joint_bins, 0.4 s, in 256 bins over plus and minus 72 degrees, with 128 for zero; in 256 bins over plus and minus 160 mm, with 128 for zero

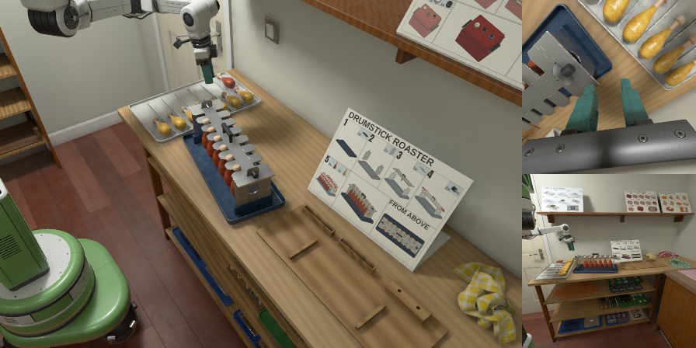R joints -34 76 87 109 -76 -90 -34, 731 -179 1121, 7 -12 -99, 64 77 -5, 33. Torso joints 595. Base. Camera 24 -1334 1905, 46 56 -68, 77 -63 0

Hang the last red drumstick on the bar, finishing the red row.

118 130 135 110 126 133 178 90 128 128 128 128
